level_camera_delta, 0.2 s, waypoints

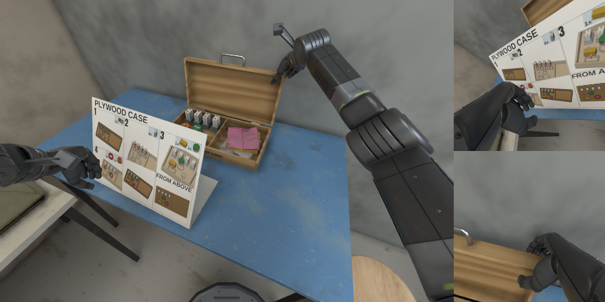R 191 306 687, -35 87 33, 49 -13 86, 53, tips 15 13 124, 21 81 126, 4 81 125, -13 81 122, -28 83 110. L -342 383 263, 0 100 0, 8 0 -100, 16, tips 15 -31 124, 21 -62 125, 4 -63 125, -13 -63 121, -28 -65 109. Base. Head 0 42. Camera 561, 0 72 69, 100 0 0

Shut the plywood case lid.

R493497485500500500501t500500500i500500500m500500500r500500500l500500500 L500500500500500500501t500501501i500500500m500500500r500500500l500500500 B500500500 E503500
